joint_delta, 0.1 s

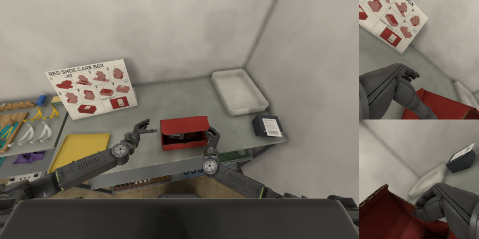R joints 3 32 -59 98 105 66 18, 462 -139 131, 89 46 -4, 46 -89 -2, 0, tips 13 33 104, 17 45 105, 3 46 107, -11 45 103, -23 40 92. L joints 12 53 -59 108 130 30 14, 473 147 139, 51 -84 -21, -79 -55 27, 81, tips 13 12 103, 18 -85 106, 4 -90 105, -11 -89 102, -23 -85 88. Torso joints 855. Base. Head 0 56. Camera 122 1 713, 56 0 -83, 0 -100 0

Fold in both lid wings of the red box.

R501501500499501497502500t501520492i500491497m501492496r501498499l500500500 L665512395425699357433500t500499500i500495498m500500500r500499500l499497498 B500500500 E501500
